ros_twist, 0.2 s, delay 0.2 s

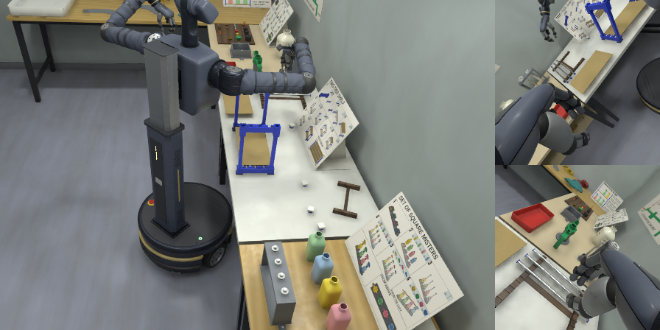R 637 -119 243, 8 11 -99, 60 79 14, 20, tips 15 29 124, 24 64 126, 6 64 125, -10 40 66, -22 39 60. L 329 469 339, 0 0 -100, -42 91 -1, 28, tips 15 -26 124, 23 -68 125, 7 -68 126, -10 -40 66, -21 -39 60. Base. Camera -1118 -1210 1222, 63 45 -63, 64 -77 8

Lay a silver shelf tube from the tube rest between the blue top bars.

right_twist: {linear: {x: 0.033, y: 0.015, z: -0.062}, angular: {x: 0.00, y: -0.02, z: -0.07}}
right_gripper: {position: 0.020}
right_thumb: {thumb_x: 0.000, thumb_y: 0.000, thumb_z: 0.000}
right_index: {index_x: 0.000, index_y: 0.000, index_z: 0.000}
right_middle: {middle_x: 0.000, middle_y: 0.000, middle_z: 0.000}
right_ring: {ring_x: 0.000, ring_y: 0.000, ring_z: 0.000}
right_little: {little_x: 0.000, little_y: 0.000, little_z: 0.000}
left_twist: {linear: {x: 0.000, y: 0.000, z: 0.000}, angular: {x: 0.00, y: 0.00, z: 0.00}}
left_gripper: {position: 0.027}
left_thumb: {thumb_x: 0.000, thumb_y: 0.000, thumb_z: 0.000}
left_index: {index_x: 0.000, index_y: 0.000, index_z: 0.000}
left_middle: {middle_x: 0.000, middle_y: 0.000, middle_z: 0.000}
left_ring: {ring_x: 0.000, ring_y: 0.000, ring_z: 0.000}
left_little: {little_x: 0.000, little_y: 0.000, little_z: 0.000}
cmd_vel: {linear: {x: 0.000, y: 0.000}, angular: {z: 0.00}}
